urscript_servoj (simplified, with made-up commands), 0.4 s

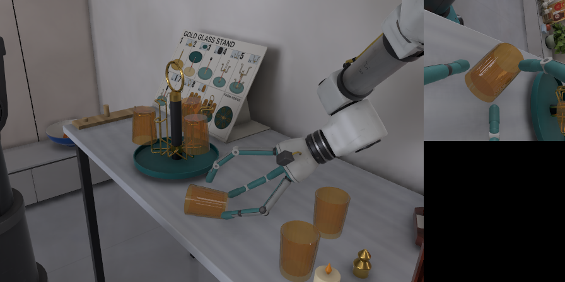R joints 54 65 -97 89 142 -53 -56, 350 -238 52, -15 80 -59, 79 45 41, 75, tips 0 -44 199, 37 22 199, -38 22 199. Torso joints 494. Base. Camera -291 -473 482, 84 34 -41, 38 -92 1
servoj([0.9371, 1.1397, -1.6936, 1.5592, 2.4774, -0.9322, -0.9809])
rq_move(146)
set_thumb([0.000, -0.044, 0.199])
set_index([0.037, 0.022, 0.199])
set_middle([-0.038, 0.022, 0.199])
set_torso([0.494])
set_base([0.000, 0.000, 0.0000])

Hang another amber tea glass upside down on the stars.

servoj([0.9107, 1.1082, -1.6921, 1.5494, 2.4715, -0.8994, -0.9844])
rq_move(140)
set_thumb([0.000, -0.046, 0.200])
set_index([0.039, 0.022, 0.200])
set_middle([-0.040, 0.023, 0.200])
